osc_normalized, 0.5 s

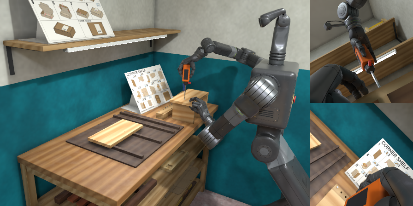R 502 -211 306, 5 0 -100, 98 18 5, 36, tips 11 20 123, 22 70 125, 5 73 125, -13 69 122, -28 88 110. L 438 -180 144, 98 -22 2, 2 -1 -100, 27, tips 15 -26 124, 24 -67 126, 6 -68 125, -10 -40 66, -22 -39 60. Base. Camera -105 1272 689, 45 -83 -34, -87 -49 3

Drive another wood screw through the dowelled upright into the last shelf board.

[-0.002, 0.002, -0.011, 0.000, 0.000, 0.000, 0.56, 0.000, 0.000, 0.000, 0.000, 0.000, 0.000, 0.000, 0.000, 0.000, 0.000, 0.000, 0.000, 0.000, 0.000, 0.000, 0.000, 0.000, 0.000, 0.000, 0.000, 0.000, 0.46, 0.000, 0.000, 0.000, 0.000, 0.000, 0.000, 0.000, 0.000, 0.000, 0.000, 0.000, 0.000, 0.000, 0.000, 0.000, 0.000, 0.000, 0.000]
